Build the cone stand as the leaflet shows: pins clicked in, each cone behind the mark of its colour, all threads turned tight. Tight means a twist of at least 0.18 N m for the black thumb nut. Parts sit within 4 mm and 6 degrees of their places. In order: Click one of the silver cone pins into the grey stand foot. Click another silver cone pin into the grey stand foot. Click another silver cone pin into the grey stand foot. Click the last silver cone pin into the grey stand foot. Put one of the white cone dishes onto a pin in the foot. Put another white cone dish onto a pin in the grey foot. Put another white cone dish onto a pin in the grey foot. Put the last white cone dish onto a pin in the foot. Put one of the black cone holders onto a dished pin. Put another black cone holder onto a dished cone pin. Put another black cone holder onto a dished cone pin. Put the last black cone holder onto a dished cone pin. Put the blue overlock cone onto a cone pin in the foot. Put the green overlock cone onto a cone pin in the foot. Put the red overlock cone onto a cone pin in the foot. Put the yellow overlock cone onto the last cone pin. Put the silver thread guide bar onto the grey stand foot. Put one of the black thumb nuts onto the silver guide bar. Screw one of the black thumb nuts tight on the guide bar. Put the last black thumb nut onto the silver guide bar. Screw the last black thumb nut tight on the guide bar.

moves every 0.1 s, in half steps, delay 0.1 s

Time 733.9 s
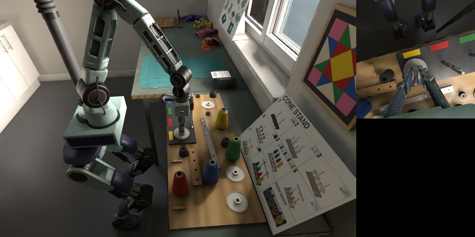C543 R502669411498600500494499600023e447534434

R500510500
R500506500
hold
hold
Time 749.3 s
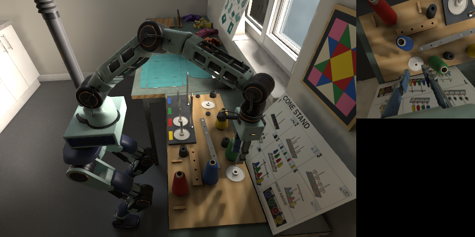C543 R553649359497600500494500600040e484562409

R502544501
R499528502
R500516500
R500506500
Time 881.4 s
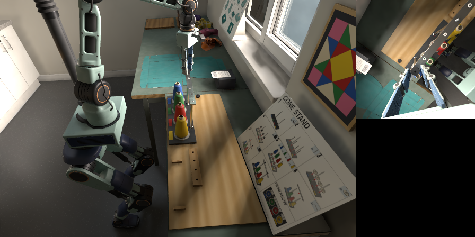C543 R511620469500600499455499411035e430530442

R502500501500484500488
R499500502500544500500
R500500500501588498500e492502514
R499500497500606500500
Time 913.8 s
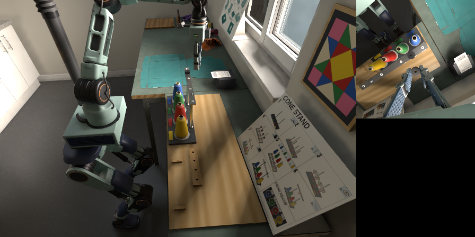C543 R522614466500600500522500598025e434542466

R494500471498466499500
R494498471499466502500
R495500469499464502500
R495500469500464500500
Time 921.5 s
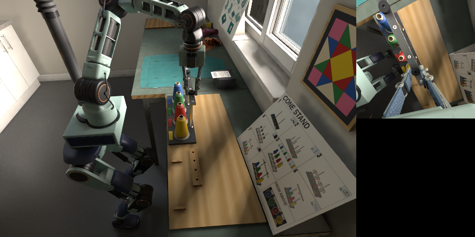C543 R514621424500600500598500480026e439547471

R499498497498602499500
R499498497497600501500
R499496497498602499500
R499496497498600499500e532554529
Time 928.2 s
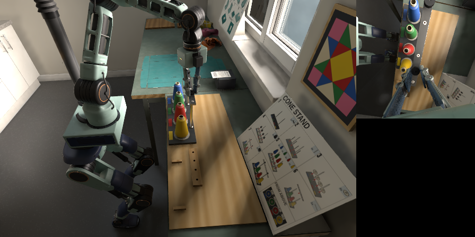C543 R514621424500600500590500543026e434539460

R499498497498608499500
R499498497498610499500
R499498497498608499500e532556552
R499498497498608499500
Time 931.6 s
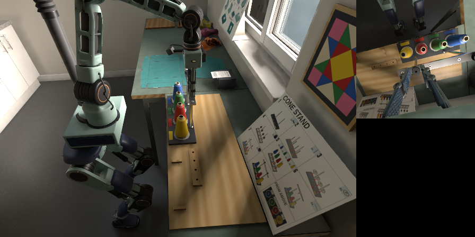C543 R514621423500600499482501598034e430530441

R500500500499394502500e500494469
R502500501499390502500
R501500503500392500500
R498500499502390501500
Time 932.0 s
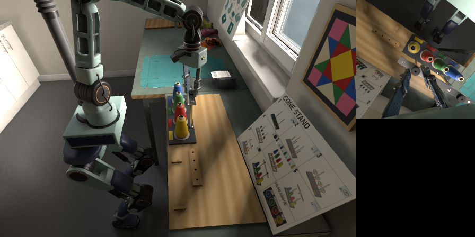C543 R514621424500600499416500554034e429528433

R498500499500392500500e501498491
R502500501500392500500
R499500502499392502500
R499500497499394502500
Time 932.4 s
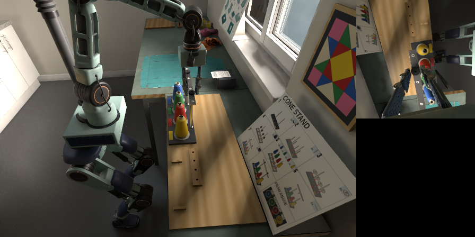C543 R514621423500600500403500474034e429527429

R500500500500392500500
R500500500500398500500
R500500500500436500500
R500500500500486500489
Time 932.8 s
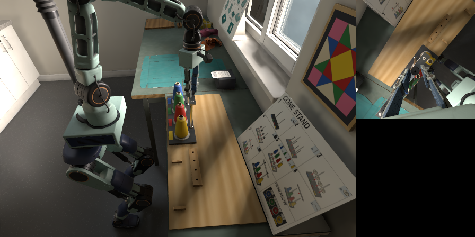C543 R513621423500600499447499415034e429527427

R500500500500544500500
R500500500500590500500e500502512
R501500498500606500500
R499500497500610500500
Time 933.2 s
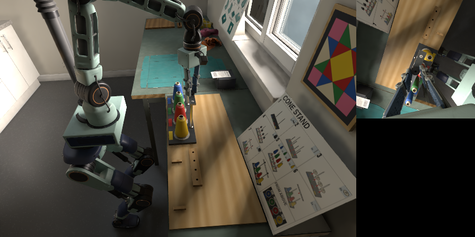C543 R514621424500600499418499443026e429527428

R499500497500610500495e498500511
R499500497498612499500
R499500497498608499500e498502515
R499500497500610500500
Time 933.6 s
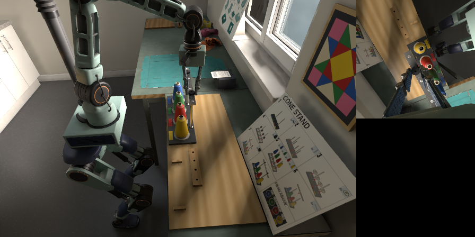C543 R514621424500600499403500523026e429527430

R499500497500610500500e499504521
R498500496498612499500
R497500498498610499500e499506532
R497500498500610500500
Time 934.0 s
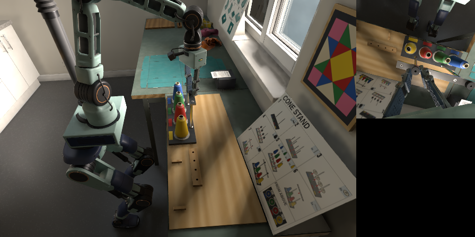C543 R514621424500600500452500588026e429528434

R497498498500610500500e505514550
R497498498500606500500
R498498499500580500500
R498498499500552500500
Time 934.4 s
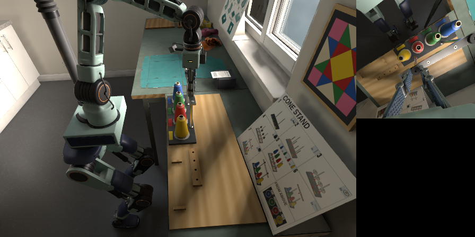C543 R514621424500600500529500596026e430531444

R498498499499538502500
R498498499500536500500
R498498499500538500500
R498498499500542500500e507516535
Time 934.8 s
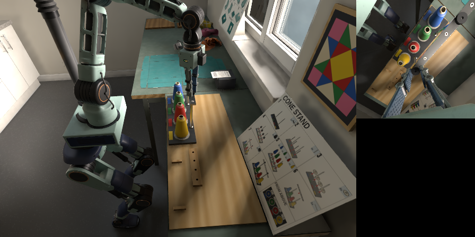C543 R514621423500600500556500583026e431533449

R498498499500568500500
R498498499500594500500
R498498499498606499500
R498498499498610499500
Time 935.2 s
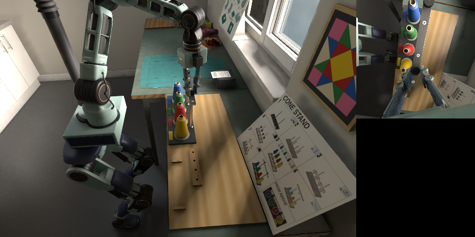C543 R514621423500600500592500539026e434538459

R498498499500610500500e529554564
R499498497500610500500
R499498497498610499500
R499498497498610499500
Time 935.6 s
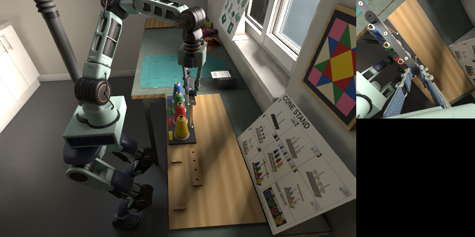C543 R514621424500600500590500457026e440549472

R499498497498612499500
R499498497498610499500
R499498497498610499500e537560532
R500498496498602499500
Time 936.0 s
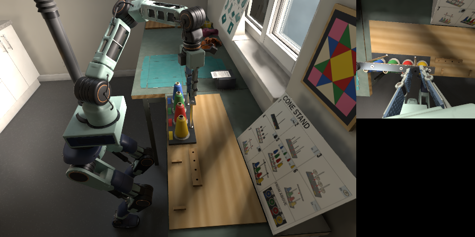C543 R513621424500600500529500404026e446560481

R500498496498566499500
hold
hold
hold
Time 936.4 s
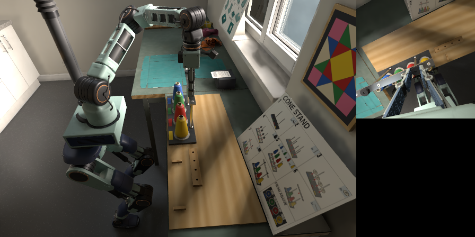C543 R513621424500600500490500401026e451568484

R500500500500500500500
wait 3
R499498497499452502510
R500498496497406501508
R500498496500390500500e469448474
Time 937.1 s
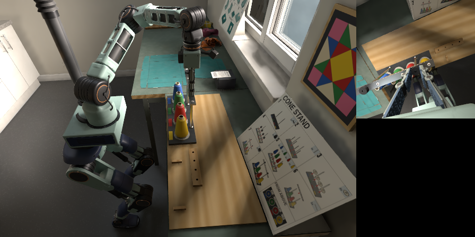C543 R513621424500600500503500400028e450566483

R500500500500394500500
R502500501500392500500
R499498502499392502500
R500498500499392502500
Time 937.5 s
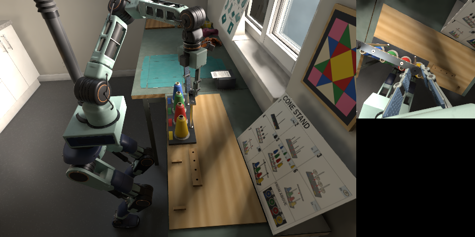C543 R514621423500600500576500435034e443554476

R500500500500392500500
R500500500500392500500e472454450
R500500500500394500500
R500500500500390500500
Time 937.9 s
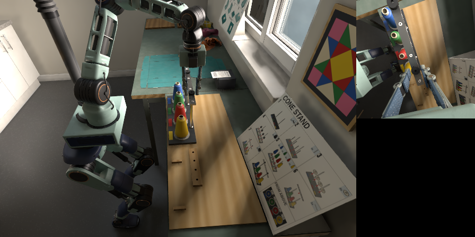C543 R513621423500600500599500512034e436543465

R500500500500392500500
R499500502500392500500e483466439
R499500502499392502500
R500500500499390502500
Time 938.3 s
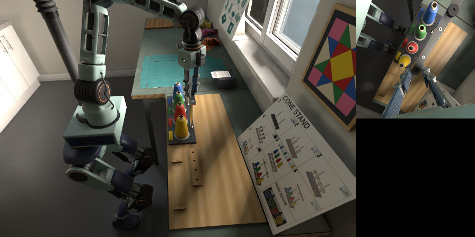C543 R514621423500600500559500581034e432534451

R501498498500392500500e489480440
R500498500500394500500
R499500502500390500500
R500500500500392500500e499492467
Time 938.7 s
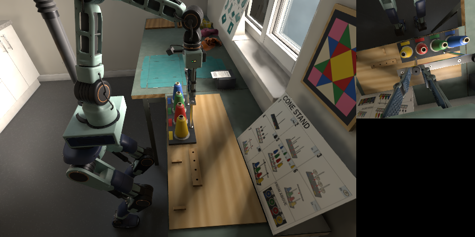C543 R513621423500600499479501598034e430529438

R500500500500392500500
R501500503499392502500
R500500500499394502500
R500500500500392500500
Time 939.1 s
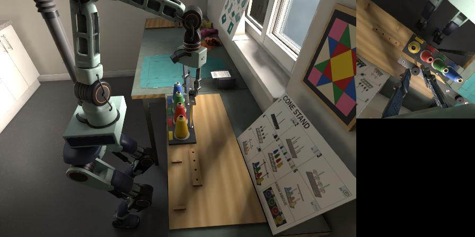C543 R513621423500600499414500551034e429528432

R500500500500390500500
R498500499500392500500e500500496
R500500500500392500500
R500500500499392502500
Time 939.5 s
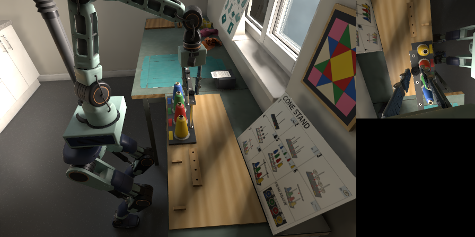C543 R514621423500600499404500471034e429527429

R501500498499400502500
R500502500500438500500
R500500500500486500488
R500500500500542500500
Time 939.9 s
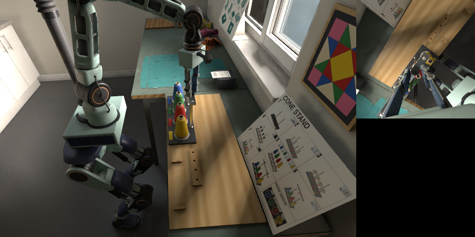C543 R514621423500600499443499418034e429527427

R500500500500588500500
R498500499500608500500
R498500499500612500500e499500513
R498500499501610498495
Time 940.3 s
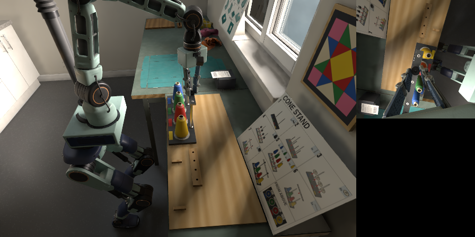C543 R514621423500600499409500458026e429527428

R498500499501610498500
R498500499500610500500e501504517
R498500499500604500500
R498500499500580500500
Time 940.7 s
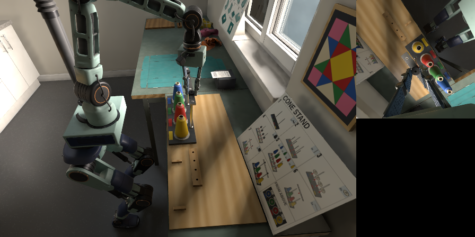C543 R514621423500600500408500539026e429527431

R498500499500552500500
R498500499500540500500e502502515
R498500499500536500500
R498500499499536502500
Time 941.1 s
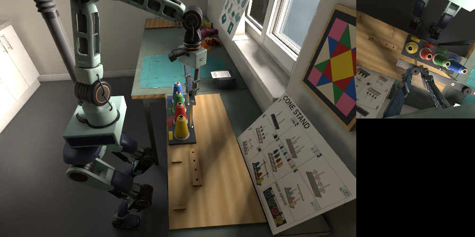C543 R514621423500600500437500577026e429528433

R498500499499542502500
R498500499500566500500
R498500499500594500500e501510533
R498500499500608500500
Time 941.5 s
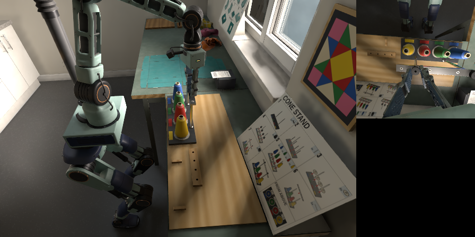C543 R514621424500600500469500595026e429528436

R498498499500610500500e507518558
R499498497500610500500
R499498497498608499500
R499498497498610499500e515536572
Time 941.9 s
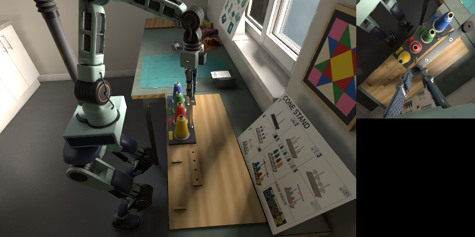C543 R514621424500600500549500587026e431532448

R499498497498610499500
R499498497498610499500
R499498497500612500500
R499498497500612500500e529554564
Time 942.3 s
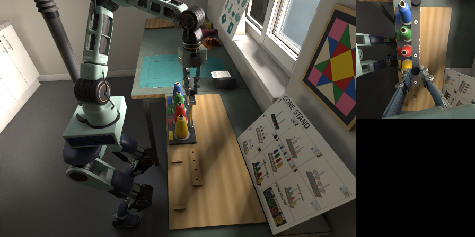C543 R514621424500600500597500523026e435540462

R499498497498610499500
R499498497497610501500
R499498497498610499500
R499498497498610499500
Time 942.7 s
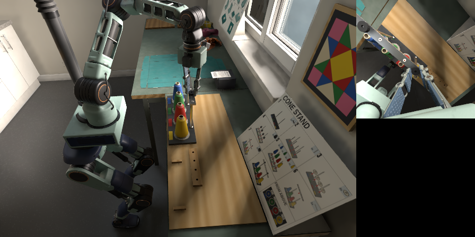C543 R514621424500600500582500442026e441552475

R500498496498610499500e536560538
R500498496498610499500
R500498496498602499500
R500498496498564499500
